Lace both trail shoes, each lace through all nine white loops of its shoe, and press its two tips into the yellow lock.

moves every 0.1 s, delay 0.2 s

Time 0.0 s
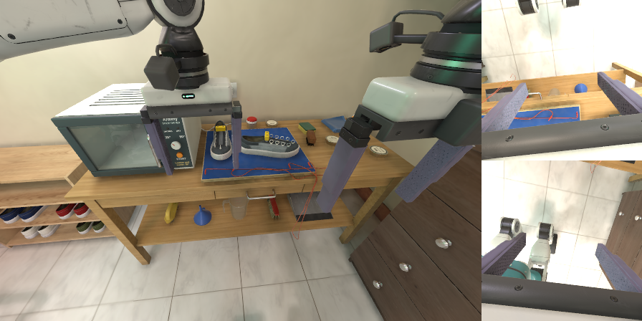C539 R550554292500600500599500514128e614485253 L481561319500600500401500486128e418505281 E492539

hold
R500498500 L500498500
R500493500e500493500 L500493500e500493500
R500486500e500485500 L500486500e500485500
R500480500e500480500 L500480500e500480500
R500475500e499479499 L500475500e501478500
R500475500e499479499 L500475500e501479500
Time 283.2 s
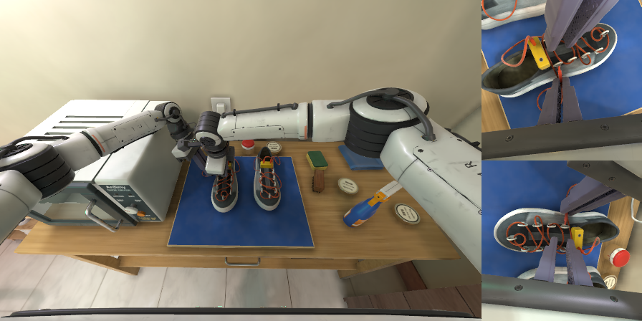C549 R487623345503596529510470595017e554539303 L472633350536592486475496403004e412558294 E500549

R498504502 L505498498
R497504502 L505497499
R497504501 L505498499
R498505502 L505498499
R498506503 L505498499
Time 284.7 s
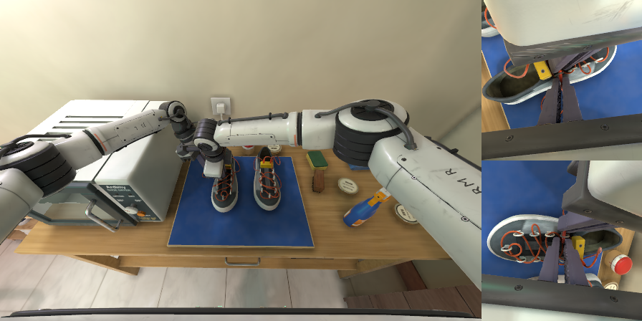C549 R484628348502595530509470595005e550542302 L476631349536592487475496403004e412557295 E500549

hold
hold
L502499499500500499510
L502499499500500499506
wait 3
L501500501500500500500
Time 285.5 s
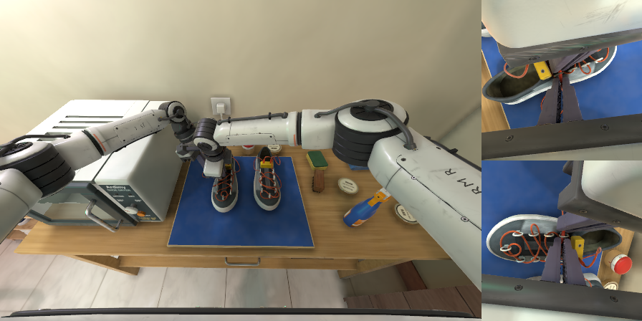C549 R484628347502595530509470595005e550542302 L476631349536592487476496403007e412557295 E500549

L499497501
L496490502
R503498499500500499500 L494485502
R509494498500500497500 L494484500
R514491498500500495500 L495487500
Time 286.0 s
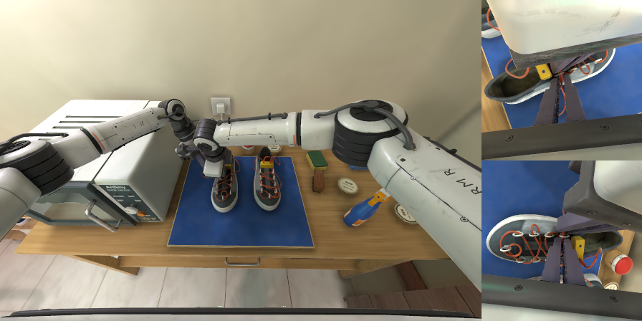C549 R484628347502595530509470595005e550542302 L475628349536592487475496403010e411555295 E500549

R515490497500500494500
R513492497500500496500
R511494498
R509495498
R508495498
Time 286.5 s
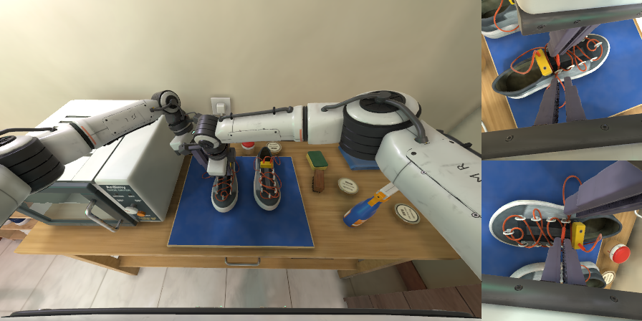C549 R490624346509595530507469595005e552539303 L474624349536592487475496403010e410554295 E500549

R505494499
R503492500500500499500
R502488500e501490501
R501484499e502487500 Le500500500
R502486500
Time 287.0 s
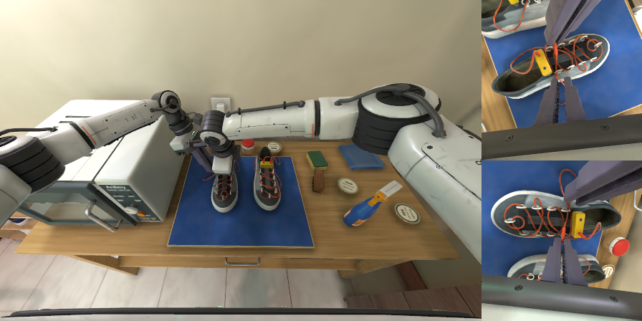C549 R494620345510595530507469595005e556535303 L474624349536592487475496403010e410554295 E500549

R501493500
hold
hold
R500494504499498506500 L495480500500500500507
R500487507498496513500 L492461501500499499500
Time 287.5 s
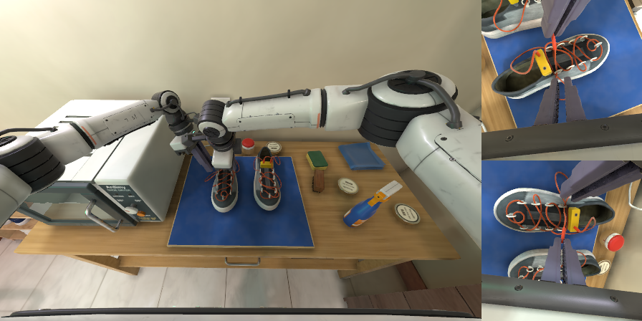C549 R494615345510595530507469595005e557533303 L474624349536592487475496403010e410554295 E500549

R501479509497494519500 L497455503502496493500
R501474511497493522500 L505457504503494486500
R500470510497492523500 L510458507504492481500
R499469508497492523500 L514459508505491479500
R500468507497492523500 L516457507505491480500e480500486
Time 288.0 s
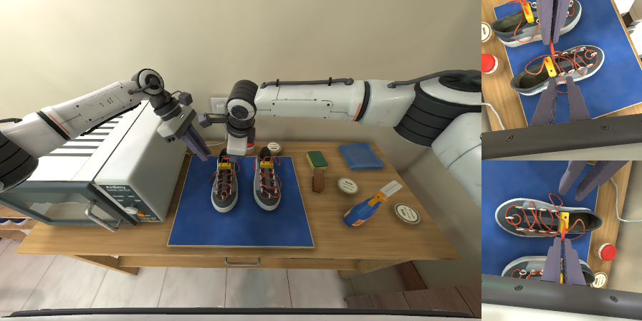C549 R495607349483595526506474596005e575533302 L473606350547588492480501402017e402548292 E500549

R500466507497492523500 L517456506504492483500
R500465507497492524500 L517459504503494487500
R500465506497493523500e518515491 L516465502502496490500
R500468505497493521500 L514471502502497492500
R500472504498494518500 L511478501501497494495
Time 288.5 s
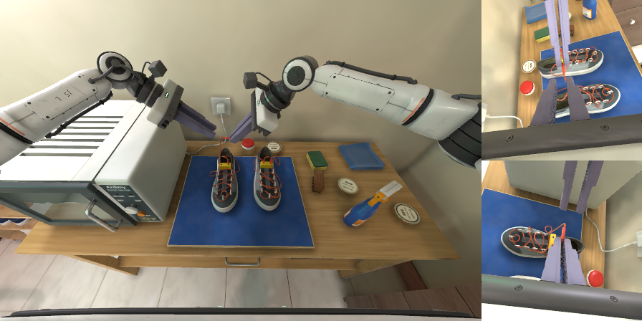C549 R495588353440579515501482598005e594541296 L481582354573568508498513401017e393548286 E500549

R500484503499497511500 L512492501
L514502502501500499500
L511505502
L506504500500500500487
L502502500
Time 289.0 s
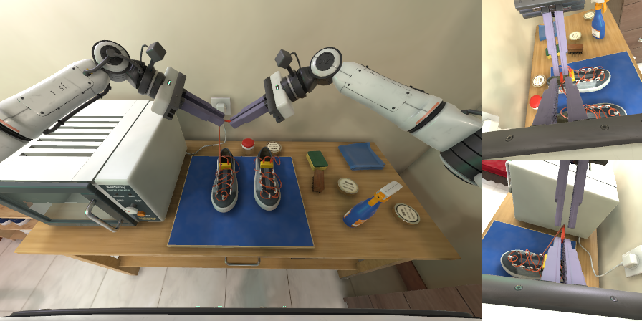C549 R495576355421561507497484599005e597546294 L489574355578561512503515401012e394548287 E500549

hold
R499500499500499500500
hold
hold
R499499499500500500510
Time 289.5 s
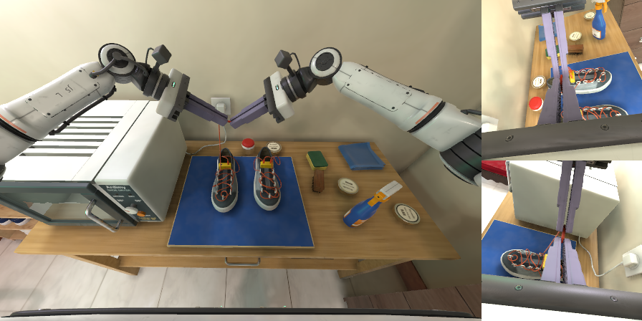C549 R495577355421561507497484599005e597546294 L490574355578561512503515401004e395548287 E500549

R499499499500500500508
hold
hold
R502500500
R510500500
R520499499499500500509 L498501500501502501500
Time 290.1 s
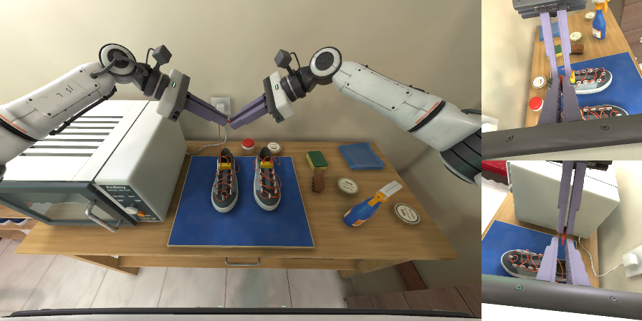C549 R495576355421561507497484599013e597546294 L490574355578561512503515401004e395548287 E500549

R532499490 L490507504505510507500
R540502480e535500477 L480513509510518514500
R539512475500500496500 L476515510513521518500
R529523474499501491500 L475515511514522518500
R513537475499502485500 L475516511513522518500
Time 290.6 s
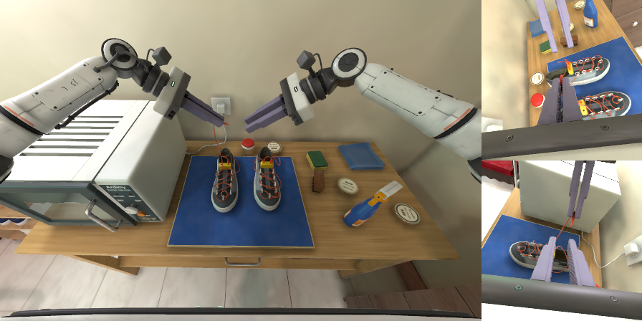C549 R508576350421561507497485599022e608547287 L486577357573568506487522403004e398547290 E500549

R500546479499503480500 L477516511513522518500
R494549481498503478500e488492512 L480515509513522518500
R493548481498503479500e481492517 L484516507513522518500
R494548481498503479500 L490518505514522518500
R495544482499503480500 L496519503514522518500
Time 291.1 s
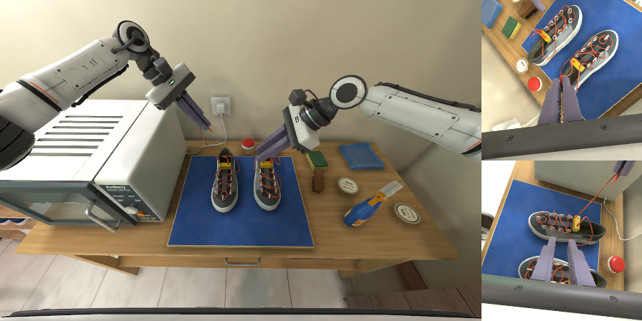C549 R514597338443582509498487599022e611544285 L473586362547588500440532427004e408539296 E500549

R497526489500502488500 L505522498513522518500
R499508497 L514524494513522517500
L522525490513522517500
L525526488512521517500
L522528488510517513500
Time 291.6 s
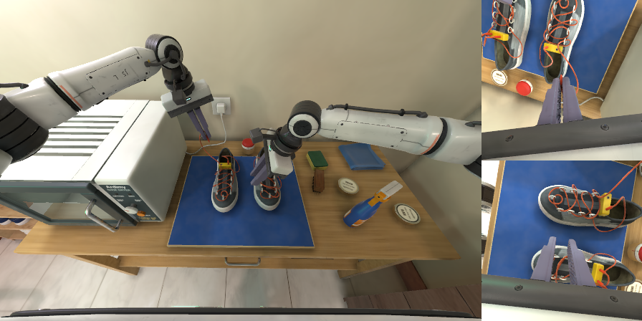C549 R512615331467594510499489599022e602544292 L474599362513598513405516472004e415538299 E500549

L516529487507512509500
L508526489503506504500
L502520493
L500511497
hold
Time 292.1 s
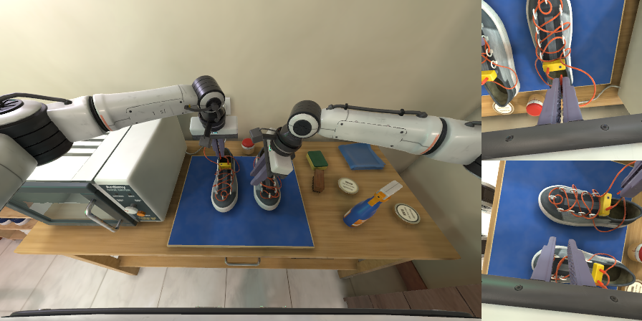C549 R512614331467594510499489599022e602544292 L483612356499597525400500497004e419542300 E500549

hold
hold
hold
hold
hold
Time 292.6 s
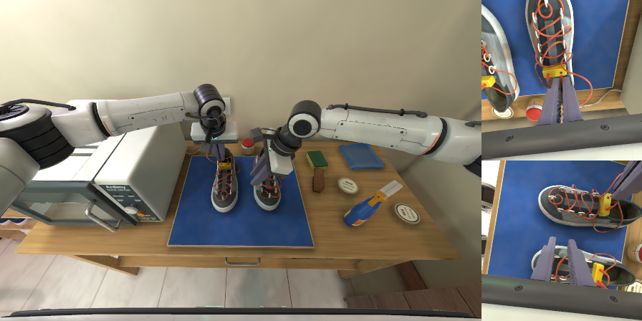C549 R512614331467594510499489599022e602544292 L483615355500597524400501496004e419543300 E500549

hold
hold
hold
hold
hold
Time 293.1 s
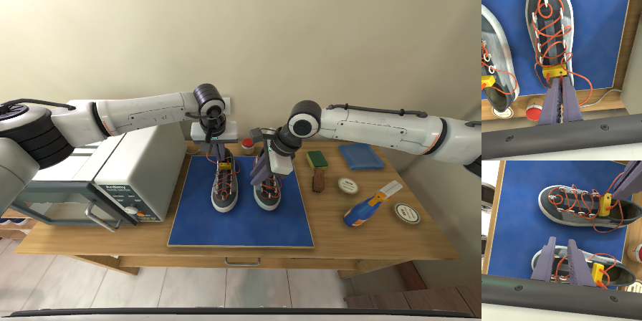C549 R512614331467594509499489599022e602544292 L483615355500597524400501496004e419543300 E500549

hold
L500503499501501500500
L500505498502501499500
L500506499
L500507500
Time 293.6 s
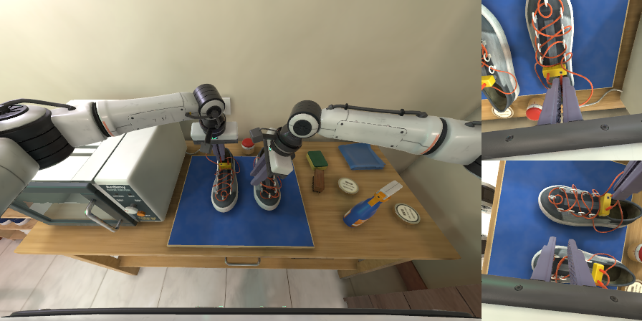C549 R512614331467594510499489599022e602544292 L483616355500597525400501497004e419543300 E500549

L500508500
L500508499
L500510499500500500500
L500512499
hold
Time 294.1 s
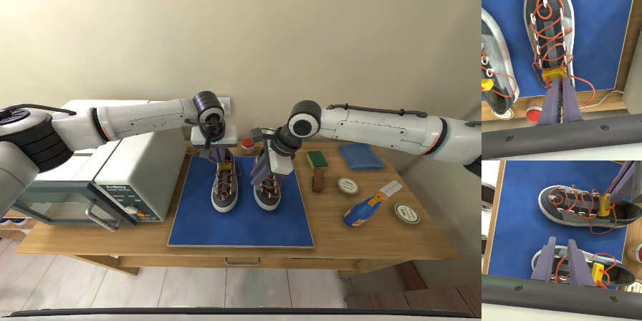C549 R512614331467594510499489599022e602544292 L483618355501596527400501497004e418545300 E500549

hold
L500511498
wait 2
L500510498
L500506499499500500500
L500502499500500500500
L500502499503500500500
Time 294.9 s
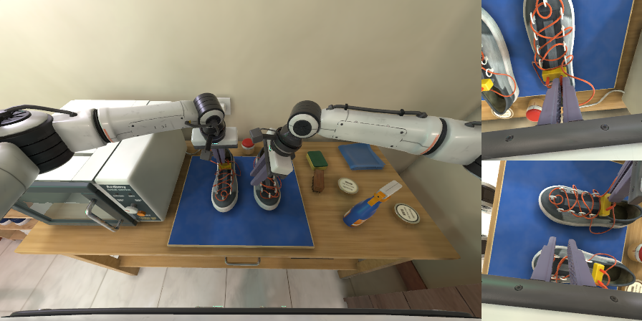C549 R512614331467594510499489599022e602544292 L483619355500596528400501497004e418545300 E500549

L500502499505500500500
L500502499506500500500
L500503498506500500500
L500505499
L500507499
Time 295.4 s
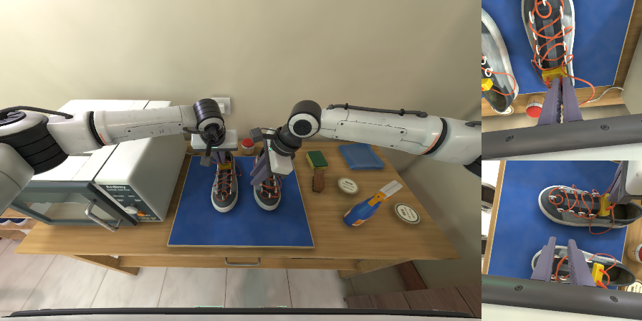C549 R512614331467594510499489599022e602544292 L483618355500593536400501497004e415545299 E500549

L500509499
L500510499500500500500
hold
L500508499
hold
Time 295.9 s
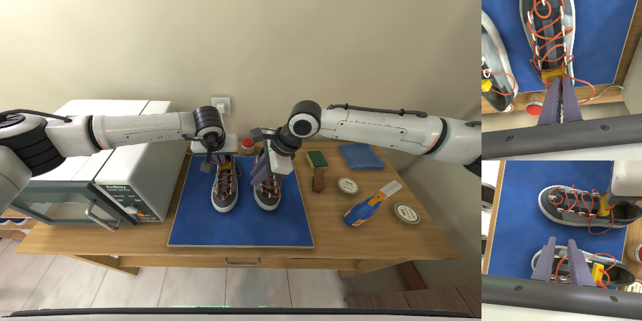C549 R512614331467594510499489599022e602544292 L483620355500592539400501497004e415546299 E500549

hold
hold
hold
hold
hold
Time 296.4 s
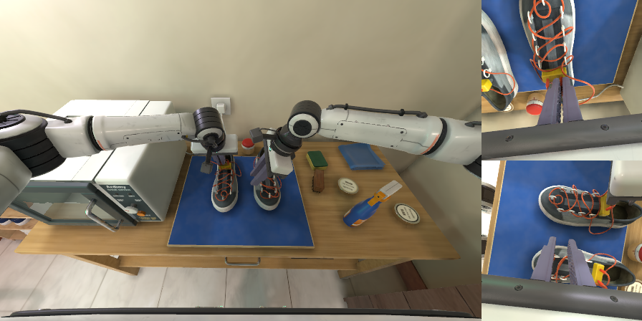C549 R512614331467594510499489599022e602544292 L483620355500592539400501497004e415546299 E500549

hold
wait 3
L500505499
L500502499
L500500499
L501497499
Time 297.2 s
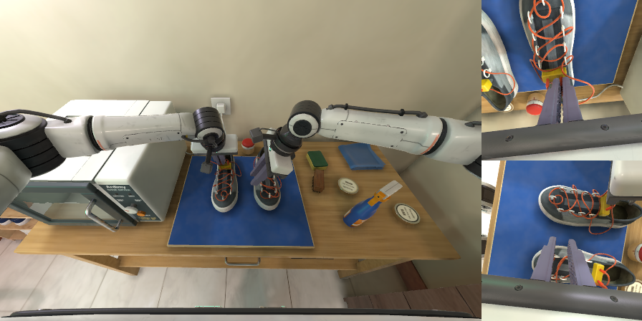C549 R512614331467594510499489599022e602544292 L483619354500592539400501497004e415546298 E500549

hold
hold
L500498501
hold
hold
hold
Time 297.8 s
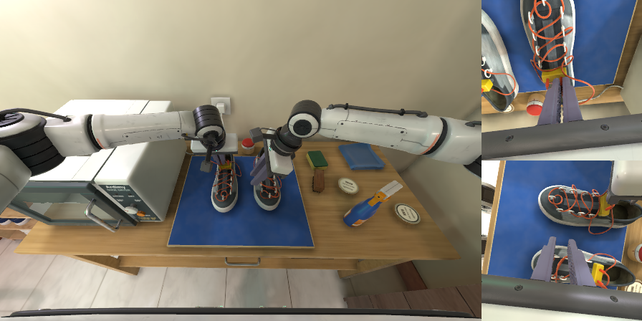C549 R512614331467594509499489599022e602544292 L483619354500593538400501497004e415545298 E500549

L500498500
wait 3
L500500500
L500501499500500500511
L500501499
hold
L501501499
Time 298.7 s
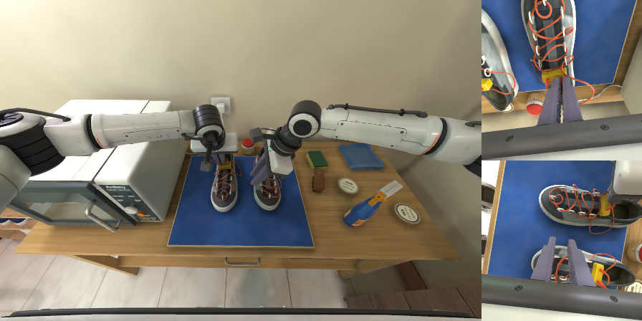C549 R512614331467594509499489599022e602544292 L483619354500592538400501497004e415545298 E500549

hold
hold
R501498500 L500498499
R505486500 L500485489
R509472500 L500471478
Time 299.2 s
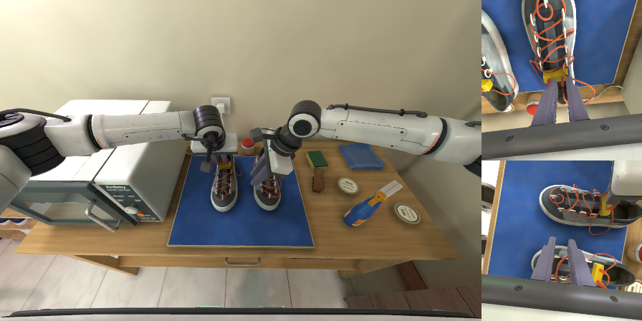C549 R512614331467594509499489599022e602544292 L483619354500593538400501497015e415545298 E500549

R511466499 L500469471
R510469500 L501472468
R506481501 L501475465
L501477467
L500486480
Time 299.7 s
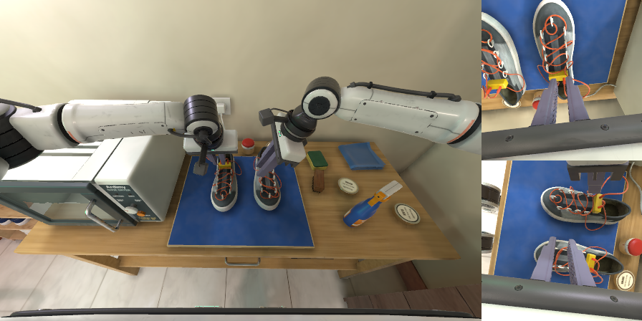C549 R517600331466594510499489599022e606538290 L483605340501592539400502497015e410538297 E500549

L499496494
hold
L500500500
hold
hold
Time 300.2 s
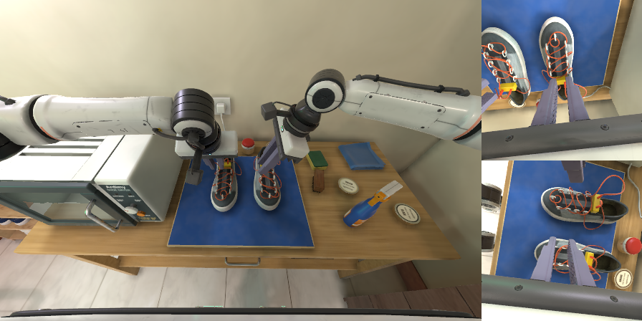C549 R517599331467594510499489599022e606538289 L483600333500592538400501497015e409536297 E500549

hold
hold
hold
hold
hold
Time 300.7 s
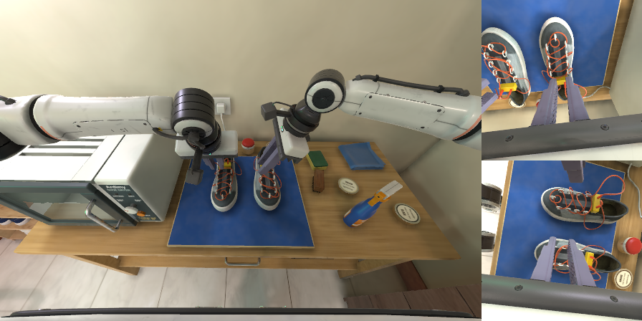C549 R517600331467594509499489599022e606538290 L484600333500592538400501497015e409536297 E500549

hold
hold
hold
hold
hold
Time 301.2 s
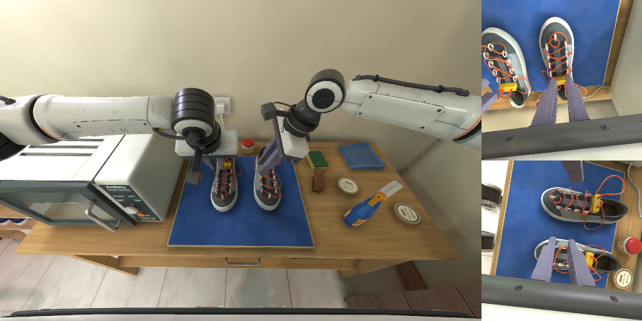C549 R517600331467594509499489599022e606538290 L484600333500592538400501497015e409536297 E500549

done
